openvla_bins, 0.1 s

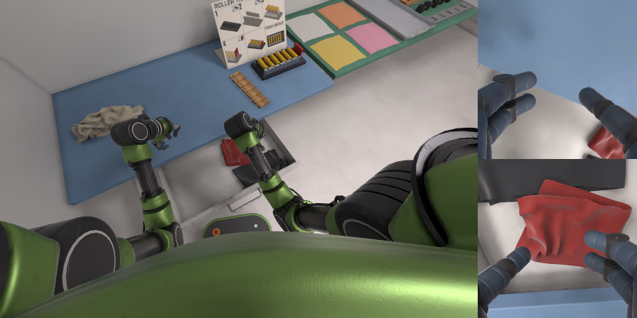R 52 -68 804, -5 32 95, -88 43 -19, 49, tips 0 -34 146, 12 33 147, -12 32 147. L -288 -82 740, -13 19 97, 67 -71 22, 39, tips 0 29 146, 12 -27 147, -12 -27 147. Base. Head -9 66. Camera 1544, 0 -41 -91

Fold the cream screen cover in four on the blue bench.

128 128 128 128 128 128 100 128 128 128 128 128 128 128 128 128 128 128 128 128 128 128 81 128 128 128 128 128 128 128 128 128 128 128 128 128 128
